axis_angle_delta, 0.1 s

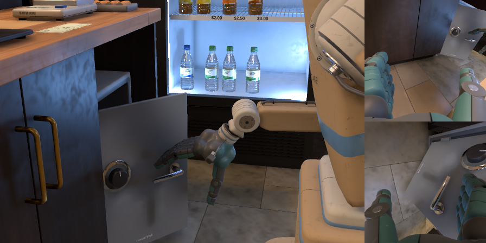R 479 -356 293, 61 -4 -79, 79 -5 61, 156, tips 0 -96 181, 43 93 184, 14 93 184, -14 93 184, -43 93 184. L 325 318 307, 78 -58 -23, -54 -81 21, 156, tips 0 97 180, 43 -93 183, 14 -93 183, -14 -93 183, -43 -93 183. Camera 206 828 896, 23 -92 -33, -97 -24 -1

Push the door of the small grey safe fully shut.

right position: 2.0 -1.9 0.0; rotation: 0.22 0.20 0.95 0.4; thumb: 0.0 0.0 0.0; index: 0.0 0.0 0.0; middle: 0.0 0.0 0.0; ring: 0.0 0.0 0.0; little: 0.0 0.0 0.0
left position: 0.0 0.0 0.0; rotation: 0.96 0.27 0.08 0.1
